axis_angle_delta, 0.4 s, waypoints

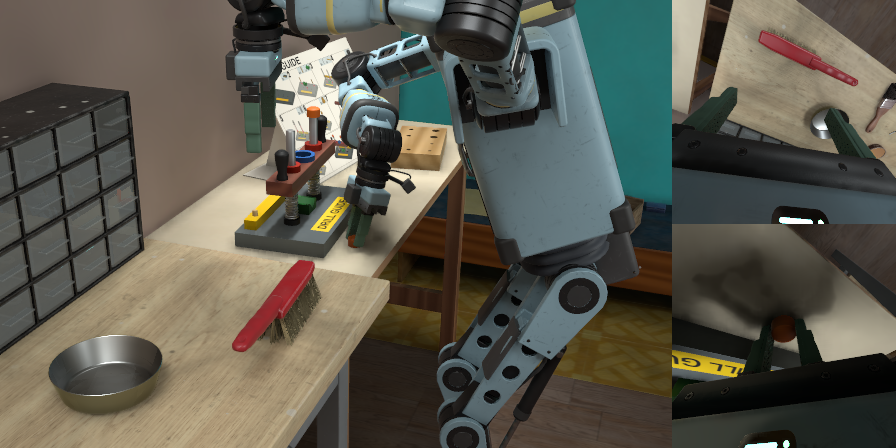R 307 -51 19, 23 13 -96, -50 87 0, 28. L 408 438 404, 0 0 -100, 0 100 0, 110. Base. Camera 181 1633 786, 9 -91 -40, -100 -10 0

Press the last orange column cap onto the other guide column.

right position: 0.0 0.1 8.0; rotation: 0.01 0.02 1.00 17.4; gripper: 0.0
left position: 0.0 0.0 0.0; rotation: 0.74 -0.52 -0.43 0.1
base: 0.0 0.0 0.0
